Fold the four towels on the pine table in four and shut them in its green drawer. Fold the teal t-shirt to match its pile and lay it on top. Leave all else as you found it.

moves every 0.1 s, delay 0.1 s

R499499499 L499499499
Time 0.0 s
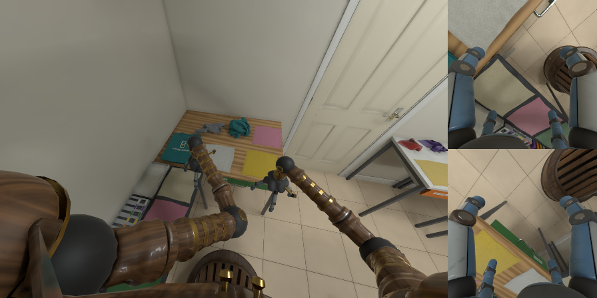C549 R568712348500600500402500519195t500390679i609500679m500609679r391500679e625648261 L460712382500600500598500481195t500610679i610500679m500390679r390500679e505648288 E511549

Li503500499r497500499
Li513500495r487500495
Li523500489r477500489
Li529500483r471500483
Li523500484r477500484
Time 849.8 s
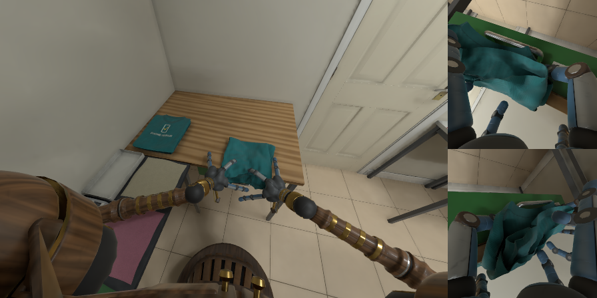C549 R542679353451547574445418516100t500441679i642500661m500561679r354500658e650629230 L504678365553547571452585479100t500560679i646500658m500441679r354500658e367642288 E511549

R501498498t500512500m500488500 Lt500488500m500512500
Rt500512500m500488500 L499499498t500487500m500512500
R501498499t500512500m500488500 L499498498t500487500m500512500
R501498498t500512500m500488500 L499498497t500487500m500512500
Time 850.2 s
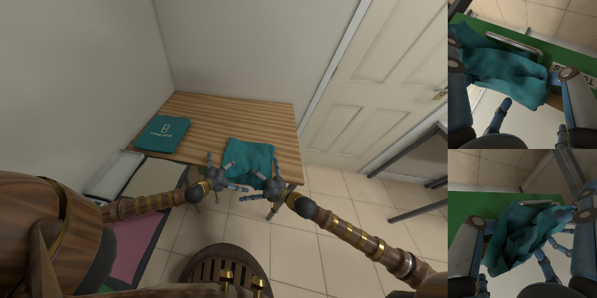C549 R542678352451547574445418516071t500456679i642500661m500547679r354500658e651628229 L504677364553547571452585478070t500544679i646500658m500455679r354500658e366642288 E511549

R501498497t500505500m500488500 L499498497t500494500m500511500
R500498497t500505500m500495500 L499499497t500495500m500505500
R500498497t500503500m500495500 L499499496t500498499
R500498497t500507498i503500497m500492497r502500502 L499498496t500491497i497500502m500508497r503500502
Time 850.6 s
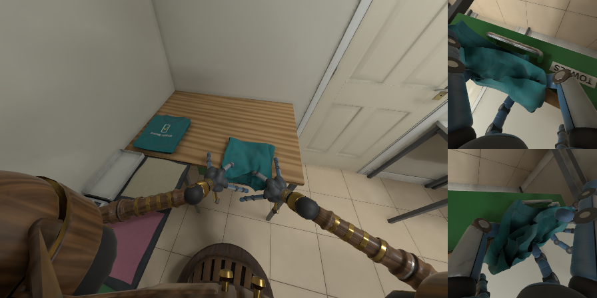C549 R543678351451547574445418516054t500464679i642500661m500538679r354500658e651628229 L504677363553547571452585478053t500536679i646500658m500463679r354500658e366642287 E511549

R500497497t500512495i499500501m500484493r506500505 L499498497t500487495i493500506m500515493r508500506
R501497497t500512495i495500504m500483493r507500506 L499498497i492500506m500515494r508500506
Rt500506498i493500506m500491497r508500506 L499498497t500495498i492500506m500508497r508500506
R501498498t500500501i492500506m500500501r508500506 L499498496t500501501i492500506m500499501r508500506
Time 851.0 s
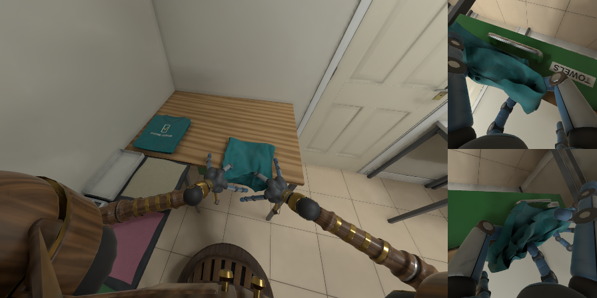C549 R543677351451547574445418516026t500476674i637500665m500522673r361500663e652627228 L503676362552547571452585478028t500524675i638500664m500477673r363500664e366642286 E511549

R501498497t500497503m500505503r508500506 L499498496t500503502i492500505m500496503r508500505
R501498496t500497502m500505503r508500505 L499498496t500503502i492500505m500494503r508500505
R501498496t500498502i503500498m500504503r506500504 L499498496t500503502i492500505m500495503
R500497496i506500495m500503502r502500501 L499498495i499500501m500496502r501500501
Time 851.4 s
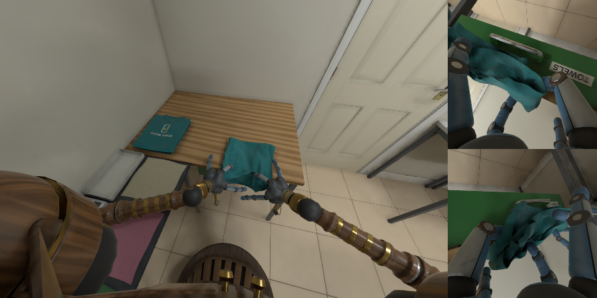C549 R544676349451547574445418516035t500472677i630500670m500527677r370500670e652626227 L503676361553547571452585479036t500528677i628500670m500472676r371500670e365642286 E511549

R500497496t500499501i508500494r497500498 L498498495i504500498r496500498
R501497496i508500494r494500496 L498497495t500506502i518500487m500495502r482500487
R501496496i509500493m500501501r493500495 L498497496t500506501i516500488
R500496495i508500494r493500495 L498497496i512500490m500496501r489500492
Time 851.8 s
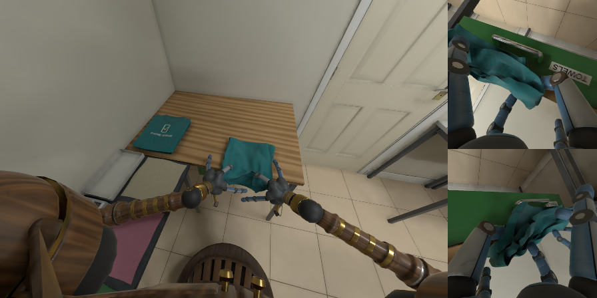C549 R544675348451547574445418516038t500472678i637500665m500529678r366500667e653625225 L502675359553547571452585479046t500533679i641500662m500467679r358500661e364641285 E511549

R500497495m500501501r494500496 L498497495r496500496
R500497496i504500496r495500496 L498497495
R501497496r497500497 L498497495
R501497496i501500499r497500497 L498497495i501500500r496500496
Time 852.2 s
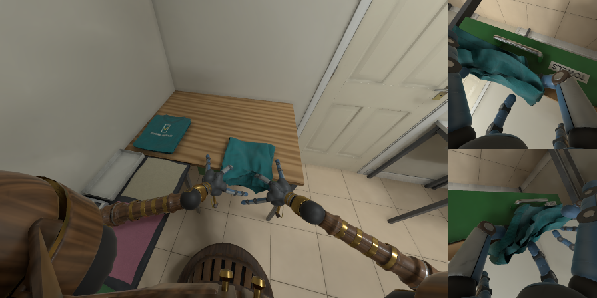C549 R544674346451547574445418516039t500472678i642500661m500530679r361500664e653624224 L502674357553547571452585478050t500535679i645500658m500466679r359500662e363641284 E511549

R500497496 L498497495r495500496
R500498497i501500500
Lr496500496
Rt500494501i503500497m500505500 Lr499500499
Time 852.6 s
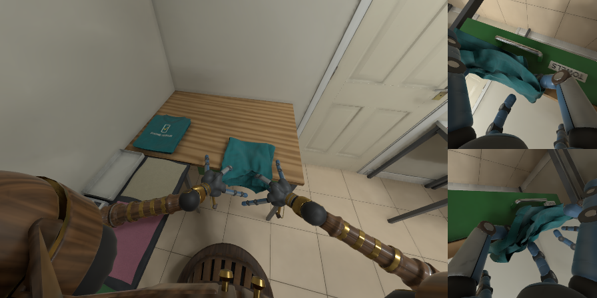C549 R545673345451547574445418516039t500472678i644500660m500530679r360500663e653624223 L501673356552547571452585478050t500535679i646500657m500466679r355500658e363640283 E511549

Rr495500496
Ri504500496
Ri505500496r495500496
Rr496500496
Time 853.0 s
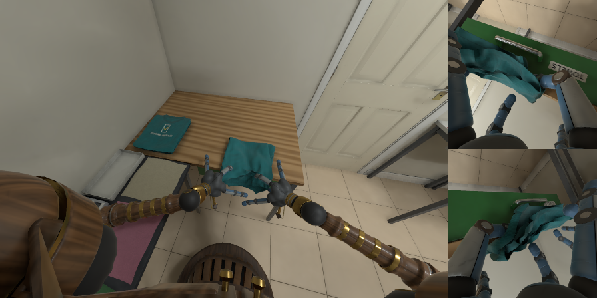C549 R545674345451547574445418516049t500466679i643500660m500535679r357500660e653624223 L501673356553547571452585478050t500535679i646500658m500466679r354500658e363640283 E511549

hold
Ri501500499
hold
R500499499500500501500
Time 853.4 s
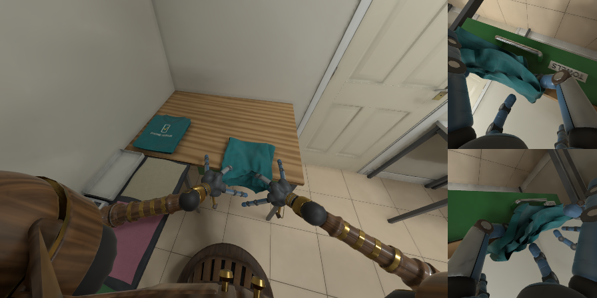C549 R545674345451547574445418516049t500466679i647500657m500535679r354500658e653624223 L501673356553547571452585478050t500535679i646500658m500466679r354500658e363640283 E511549

R502499499499500502500 L498500499
R504499500498501502500 L497500498
R505499500498501503500 L497500498
R504499500498500503500 L498500498
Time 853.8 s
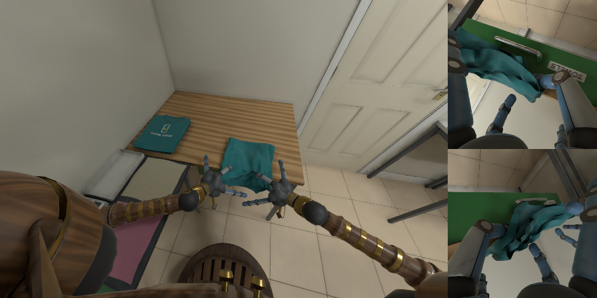C549 R546673346450547573448417518050t500466679i646500657m500535679r354500657e655622223 L500673356553547571452585479050t500535679i646500658m500466679r354500658e362640283 E511549

R504498500498500503500 L498501499
R504499500498501503500 L497501499
R505499499498501503500 L497500498
R505499499498500503500 L497500498
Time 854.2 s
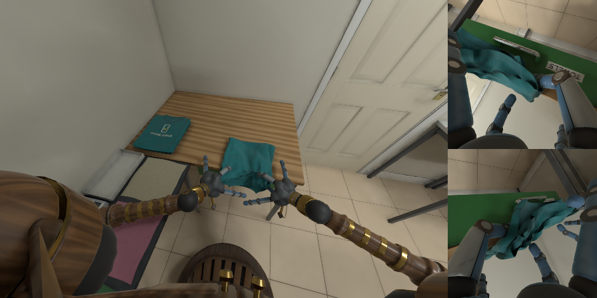C549 R548673346449547572452415521050t500466679i646500657m500535679r354500657e656619223 L499674356552547571452585479050t500535679i646500658m500466679r354500658e361639282 E511549

R504499500498500503500 L498500498
R503499500 L498500498
L499500499
hold
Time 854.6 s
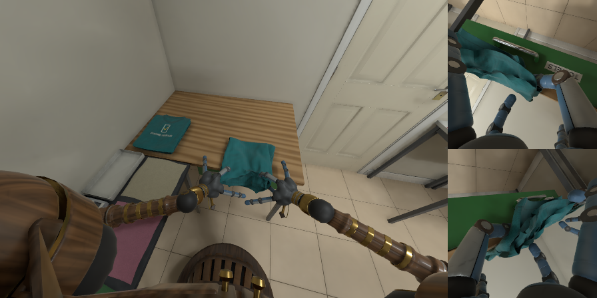C549 R550673346447547571455414523050t500466679i646500657m500535679r354500657e658617223 L499674355552547571452585479050t500535679i646500658m500466679r354500658e361639281 E511549

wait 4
Rt500505500m500496500 Lt500496500m500504500
Rt500506500m500495500 Lt500495500m500505500
Rt500506500 Lt500495500
Rt500506500m500495500 Lt500495500m500505500
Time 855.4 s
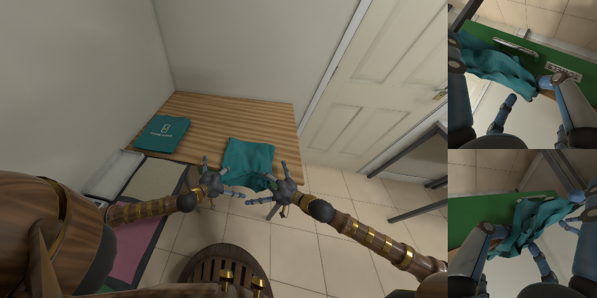C549 R550673346447547571454414523040t500471679i646500657m500531679r354500657e657617223 L499674355553547571452585478041t500530679i646500658m500470679r354500658e361639281 E511549

Rt500506500m500495500 Lt500495500m500505500
Rt500506500m500495500 Lt500495500m500505500
Rt500506500m500495500 Lt500495500m500505500
Rt500506500m500495500 Lt500495500m500505500
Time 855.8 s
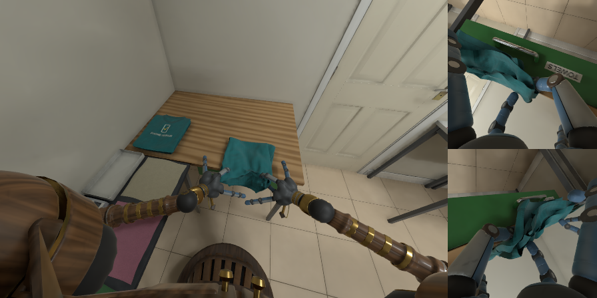C549 R550673346447547571454414523028t500478679i646500657m500526679r354500657e657617223 L499674355553547571452585478030t500525679i646500658m500475679r354500658e361639281 E511549

Rt500506500m500495500 Lt500495500m500505500
Rt500506500m500494500 Lt500495500m500506500
Rt500506499m500494499 Lt500495500m500506500
Rt500507499m500494499 Lt500495500m500506500
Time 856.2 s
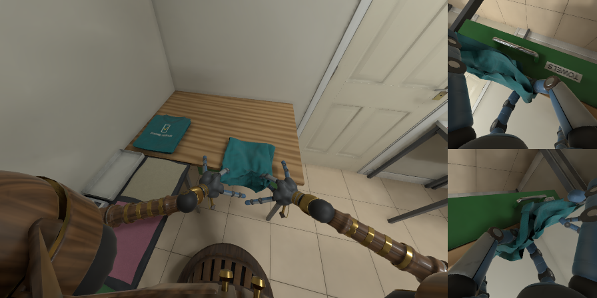C549 R550673346447547571454414523015t500485679i646500657m500519679r354500657e657617223 L499674355553547571452585478018t500518679i646500658m500481679r354500658e361639281 E511549

Rt500506499m500494499 Lt500495500m500506500
Rt500505500m500495500 Lt500495500m500506500
Rt500505500m500495500 Lt500494500m500507499
Rt500505500m500494500 Lt500494500m500507499
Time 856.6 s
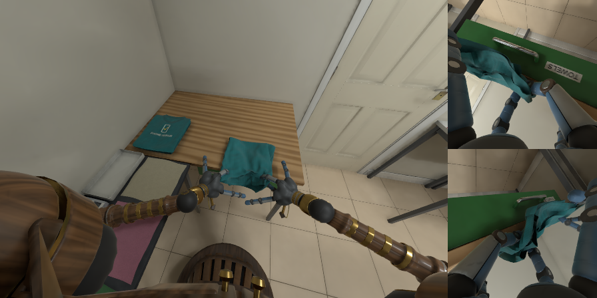C549 R550673346447547571454414523005t500491680i646500657m500516680r354500657e657617223 L499674355553547571452585478007t500513680i646500658m500487680r354500658e361639281 E511549

Rt500507500m500493499 Lt500494500m500508499
Rt500507499m500491498 Lt500493499m500509500
Rt500510495i498500502m500487493r501500501 Lt500492498m500511498
Rt500517491i494500505m500476486r506500505 Lt500486493i498500502m500520489r503500503
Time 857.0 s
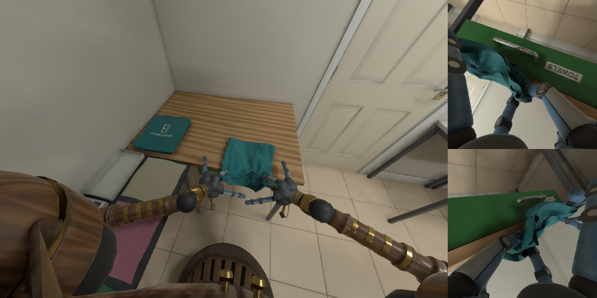C549 R550673346447547571454414523003t500493682i646500657m500516682r354500657e658617223 L499674355553547571452585479003t500511682i646500658m500488684r354500658e361639281 E511549

Rt500525486i493500506m500466478r508500506 Lt500479487i494500505m500532481r507500506
Rt500525486i492500506m500466478r508500506 Lt500474484i491500507m500537477r507500506
Ri492500506r508500506 Li492500507r508500506
Ri492500506r508500506 Li492500506r508500506
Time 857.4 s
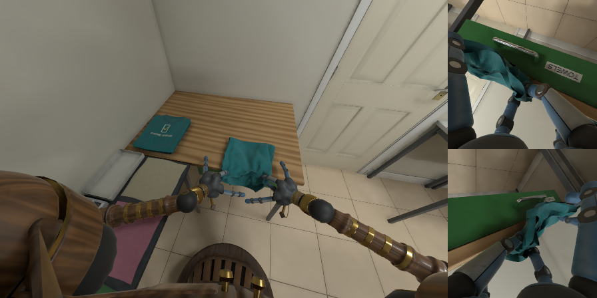C549 R550673346447547571454414523001t500494682i637500665m500516682r363500664e657617223 L499674355553547571452585479002t500511682i638500664m499490683r361500664e361639281 E511549

Ri492500505r508500505 Li492500506r508500506
Ri492500505r508500505 Li492500506r508500505
Ri492500505r508500505 Li492500505r508500505
Ri492500505r508500505 Lr507500504
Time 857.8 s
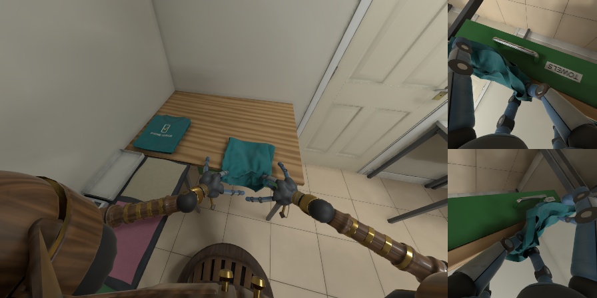C549 R550673346447547571454414523001t500494682i628500671m500516682r373500671e657617223 L499674355553547571452585479001t500511682i629500671m499490683r372500671e361639281 E511549

Ri491500505r508500504 Li498500501r508500504
Rr509500504 Li497500502
Ri495500502r507500503 Lt500494496i497500502m501495502r505500502
Ri496500502 Li496500502r506500503
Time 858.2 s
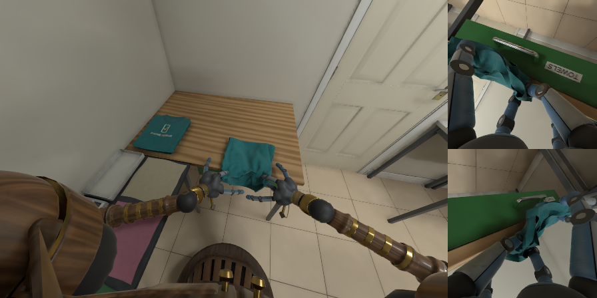C549 R550673346447547571454414523001t500494682i619500676m500516682r383500676e657617223 L499674355553547571452585479002t500511682i625500674m500489684r379500675e361639281 E511549

Ri496500501 Lr511500505
Rr501500501 Lt500493494m500495501r511500505
Lt500493494m500495501r511500505
Lt500493494m500495501r511500504
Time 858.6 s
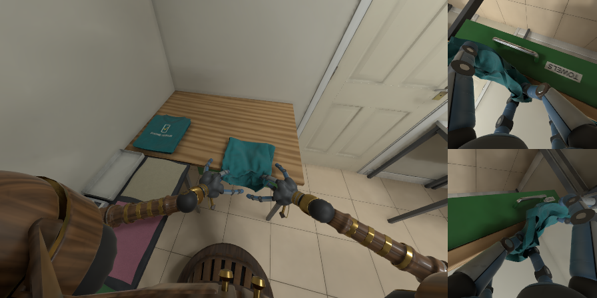C549 R550673346447547571454414523001t500494682i615500677m500516682r384500677e657617223 L499674355553547571452585479003t500503676i622500675m500481686r391500680e361639281 E511549

Lt500494495m500499500r512500504
Lt500496496m500502499r512500503
Lr512500503
Lm500503498r512500503
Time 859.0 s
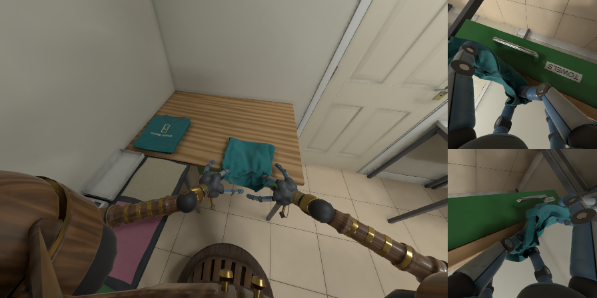C549 R550673346447547571454414523001t500494682i615500677m500516682r385500677e657617223 L499674355553547571452585479000t500499671i622500674m500479687r405500684e361639281 E511549

Lm500504498r512500502
Lm500505498r512500502
Lm500507497r510500501
Lr508500501
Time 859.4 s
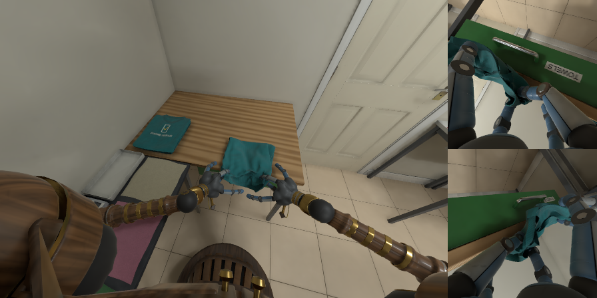C549 R550673346447547571454414523001t500494682i615500677m500516682r385500677e657617223 L499674355553547571452585479000t500499671i622500674m500480686r419500687e361639281 E511549

Rt500497500m500490495r500500499 Lr506500500
Rr506500502 Lr505500500
Rt500497501r506500502 Lm500507497
Rt500499499m500491495r508500503 Lr504500499
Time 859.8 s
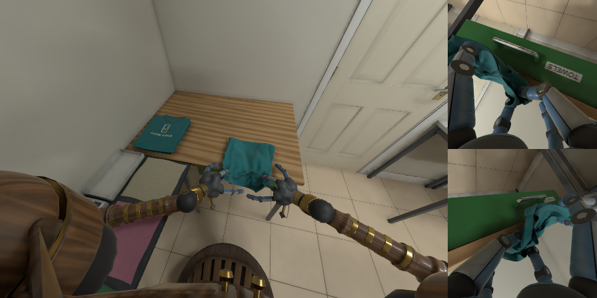C549 R550673346447547571454414523004t500489683i615500677m500513681r389500678e657617223 L499674355553547571452585479000t500499671i622500674m500480685r425500687e361639281 E511549

Rt500501498m500491495r506500502
Rr505500501 Lr503500499
Rt500507495m500492495r504500501 Lr504500499
Rt500510494r503500500 Lr504500499
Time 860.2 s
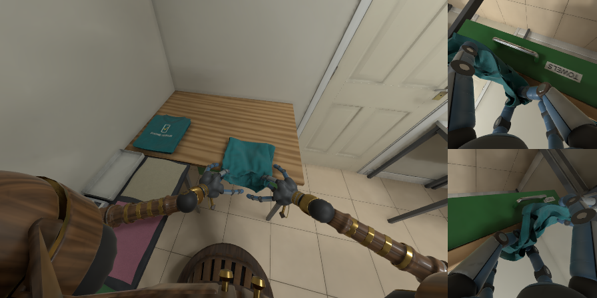C549 R550673346447547571454414523003t500489681i615500677m500511679r398500680e658617223 L499674355553547571452585478000t500499671i622500674m500480685r432500685e361639281 E511549

Rt500511493m500492495r504500500 Lr504500499
Rt500512492m500491495 Lr504500499
Rr504500500 Lr504500499
Rt500513491m500490494r505500501 Lr504500499
Rt500514491r505500501 Lr504500499
R500498500499501501500r505500500 L499498499r504500499
R500495500498502503500 L500494500499499501500r504500499
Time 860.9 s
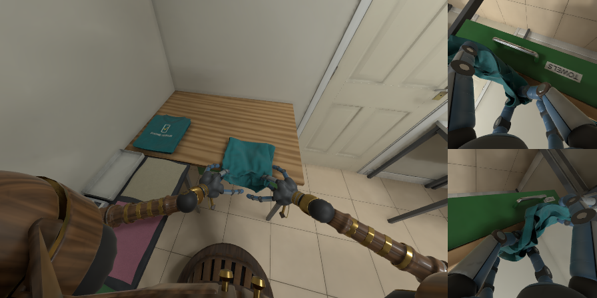C549 R550673346447547571455414524003t500490679i615500677m500512679r405500681e657617223 L499674355553547571452585479000t500500672i622500674m500481685r438500683e360639281 E511549

R499491501496503504500r503500500 L500489502498499503500t500496497m500507497r503500499
R500486502494504506500r504500500 L501485503498500505500t500497497r503500499
R500483503492505508500r504500500 L501482503497500506500m500507497r503500499
R500482502492505509500 L501481503496499506500t500496497r503500498
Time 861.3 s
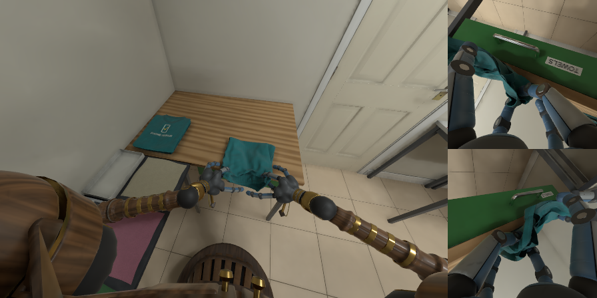C549 R550668347447548570465413534002t500490679i615500677m501512679r409500681e659615225 L499668356549553569447581475000t500500671i622500674m500481685r442500682e362637290 E511549

R500483502492505509500m499490494r504500500 L501481503496499506500t500495496m500507497
R500482503493505509500 L501480504497499506500r503500498
R500482503493505508500r503500499 L501480505497499506500t500495496r503500498
R501482505492505508500r503500499 L502481506496498506500r503500498
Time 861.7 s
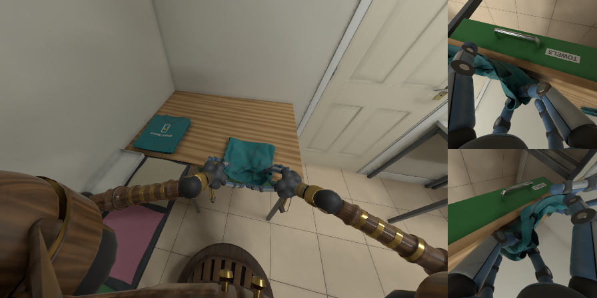C549 R550660348446549568480414547002t500491678i615500677m501513679r413500681e660612226 L499660358543561566440574470000t500498670i622500674m500481685r446500680e367635301 E511549

R501482508491505507500r503500499 L502481508496498507500r502500499
R502482511490506505500r504500499 L503481511495497507500
R502481512490506503500r504500499 L503480513494496507500t500495496
R502480514490506502500r504500499 L504480514494496506500t500497497
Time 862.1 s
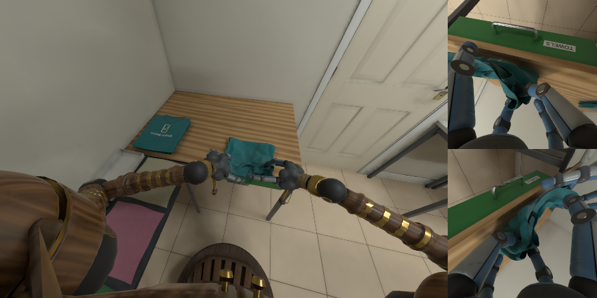C549 R551653353447555565492421560002t500491678i615500677m501513679r418500679e662607234 L500652363534571562434565462000t500499670i622500674m500481685r447500679e378634315 E511549

R502479515489507502500 L504481515494496506500
R502480515489507502500 L503481516494496507500e527485537
R502480515489506503500 L503480516494496507500e526481536
R501480516490506503500 L504480516494496506500m500508496e524477534
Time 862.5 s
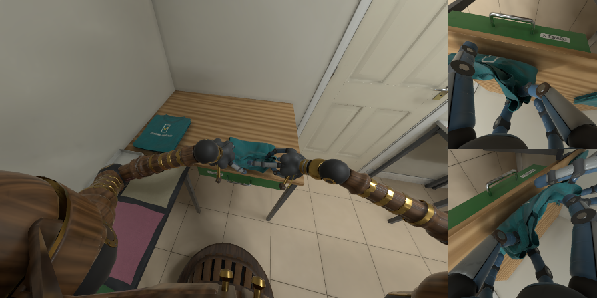C549 R552644359451564560502432574002t500491678i615500677m501513679r420500679e664599247 L502644369523579556431554452000t500499670i622500674m500481685r447500679e389629330 E511549

R502480516490506502500 L504481516494497506500t500496497e520467535
R502480515489506502500 L504481516494497507500e516458537
R501481514490506502500 L503481514495497506500m499509496e514457532
R501485511492505502500 L502485511496497504500t500496497m499510496e510464523
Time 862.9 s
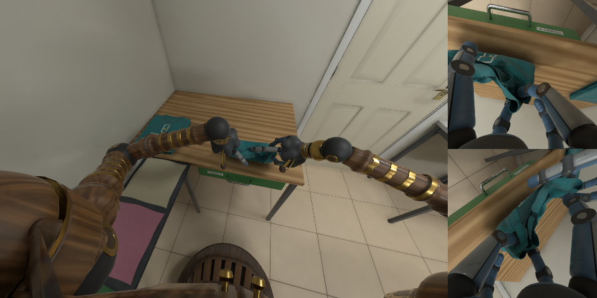C549 R554636366454571553511446583002t500491678i615500677m501513679r420500679e663589259 L503636376513586549428543445000t500498670i622500674m500481684r447500679e397612344 E511549

R500490507495503501500 L501490507497498503500e507477514
R500494503 L500494503e504490506
hold
Lt500495496m500509496
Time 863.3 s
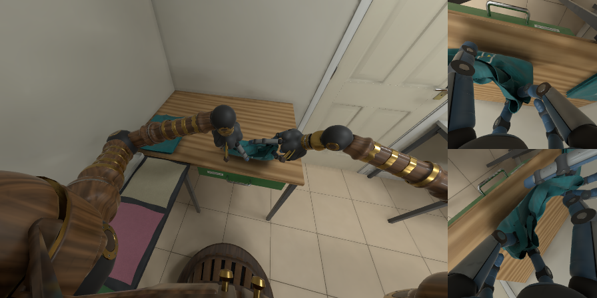C549 R554634368455573551514450585002t500491678i615500677m501513679r420500679e663586262 L504634378510588547428539442000t500498670i622500674m500481685r447500679e399606348 E511549

hold
hold
hold
hold
Lt500496497
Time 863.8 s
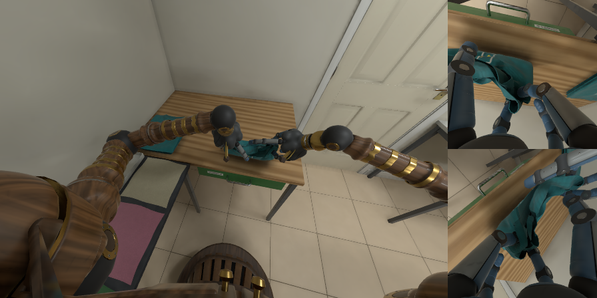C549 R554634368455573551514449585002t500491678i615500677m501513679r420500679e663586262 L504634378510588547428539442000t500499669i622500674m501481684r447500679e399606348 E511549

Lt500497497
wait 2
R499497499 L499498499t500496497
R499493499e500491503 L499493499m499509496e500493500
R499486499e499484503 L499486499t500495496e500486500
R499480499e499480503 L499480499e501481500
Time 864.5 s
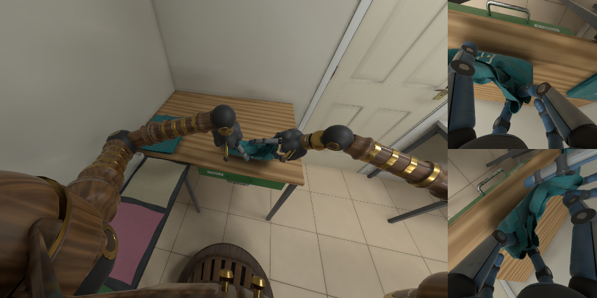C549 R554634368455573551514449585002t500491678i615500677m501513679r420500679e663584262 L504634378510588547428539442000t500499669i622500674m501481684r447500679e399605348 E511549

R499476498e499478503 L499476498e501479501
R499474499e500477503 L499474499e502478501
R499476499e499479503 L499477499t500495496e501479500
R499478499e499479503 L499478499e501479500
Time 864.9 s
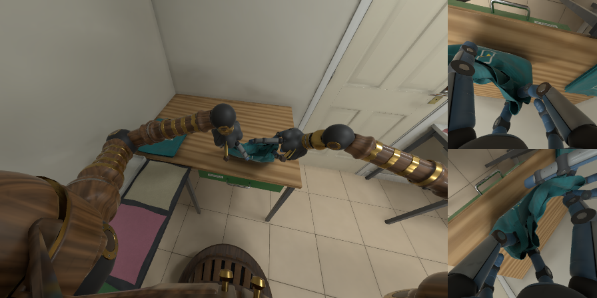C549 R554632368455573551514449585002t500491678i615500677m501513679r420500679e663583263 L504632378510588547428539442000t500498669i622500674m500481684r447500679e399604348 E511549

R499478499e499480502 L499478499e501480500
R499478499e499480502 L499478499e500479500
R499479499e499480502 L499479499e500479500
R499480499e499480502 L499479499t500496498e500480500
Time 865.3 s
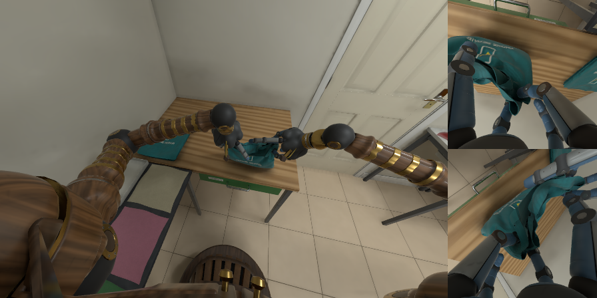C549 R554632368455573551514449585002t500491678i615500677m501513679r420500679e663583262 L504632378510588547428539442000t500497668i622500674m500481684r447500679e399604348 E511549

R499480499e499480502 L499480499t500496497e500481500
R499479499e499480502 L499480499e500480500
R499479499e499480502 L499480499t500497498e500480500
R499478499e499480502 L499478499e500480500
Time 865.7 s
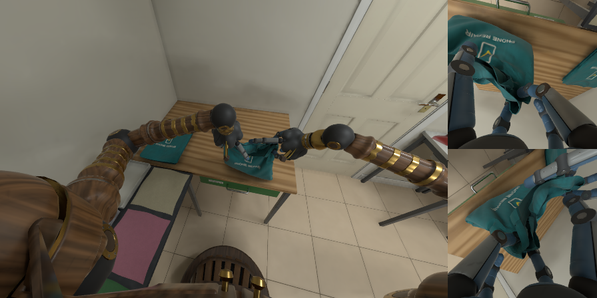C549 R554632368455573551514449585002t500491678i615500677m501513679r420500679e663583262 L504632378510588547428539442000t500498669i622500674m500481685r447500679e399604348 E511549

R499479499e499480502 L499479499t500497497e500480500
R499483499e499482502 L499483499t500497497e499482499
R499489499e499488502 L498489499e499487498
Lt500496497e499494499
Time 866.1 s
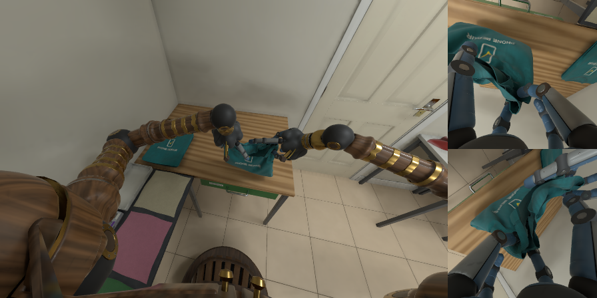C549 R554634368455573551514449585002t500491678i615500677m501513679r420500679e663584262 L504633378510588547428539442000t500498669i622500674m500481684r447500679e399605348 E511549

hold
Lt500496496
hold
Lt500495496
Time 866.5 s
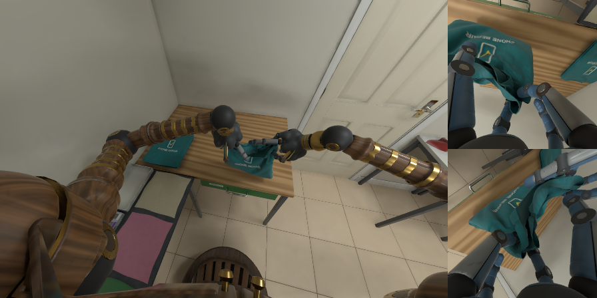C549 R554634368455573551514450585002t500491678i615500677m501513679r420500679e663585262 L504634378510588547428539442000t500498668i622500674m500481684r447500679e398606348 E511549

Lt500495496m500510496
hold
hold
Lt500496497
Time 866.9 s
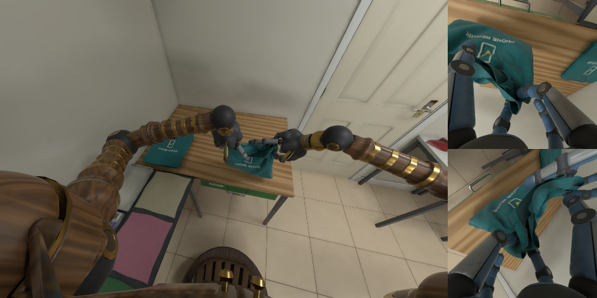C549 R554634368455573551514449585002t500491678i615500677m501513679r420500679e663585262 L504634378510588547428539442000t500497668i622500674m500481685r447500679e399606348 E511549

Lt500497498m500509496
hold
Lt500496497
Lt500497497
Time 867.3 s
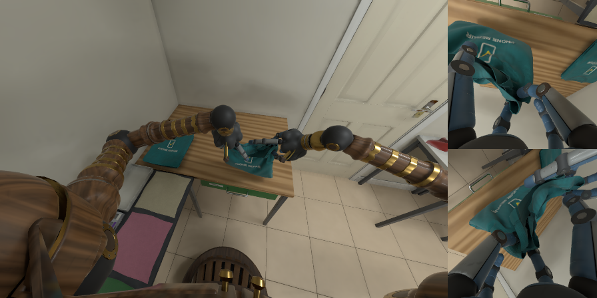C549 R554634368455573551514449585002t500491678i615500677m501513679r420500679e663585262 L504634378510588547428539442000t500498668i622500674m500481685r447500679e399606348 E511549

hold
hold
Lt500496497m500510496
Lt500495496
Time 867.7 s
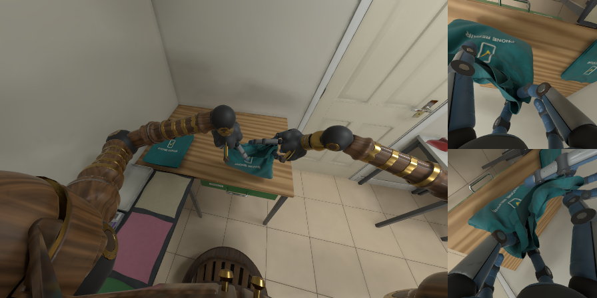C549 R554634368455573551514449585002t500491678i615500677m501513679r420500679e663585262 L504634378510588547428539442000t500498668i622500674m500481684r447500679e399606348 E511549

hold
Lm500509496
hold
hold
Lt500495496
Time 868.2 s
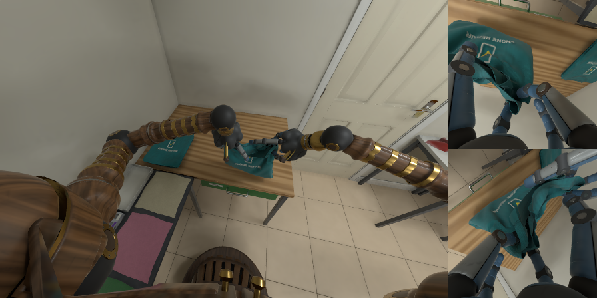C549 R554634368455573551514449585002t500491678i615500677m501513679r420500679e663585262 L504634378510588547428539442000t500497667i622500674m500481685r447500679e399606348 E511549

hold
hold
Lt500496497 B502500501
Lt500497498 B506498503
B513496506
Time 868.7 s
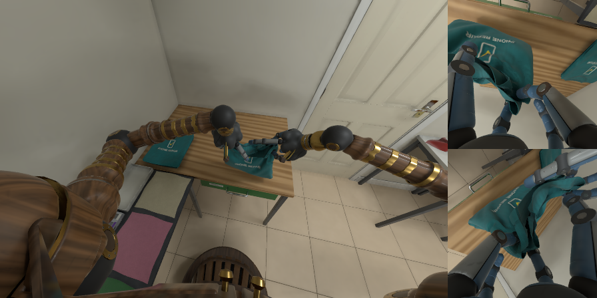C549 R554634368455573551514449585002t500491678i615500677m501513679r420500679e664585263 L504634378510587547428539442000t500497668i622500674m500480685r447500679e399606349 E511549

L500500501 B520495510
Lt500497497 B526494513
R499500501499500500500 B531492515
B536491518
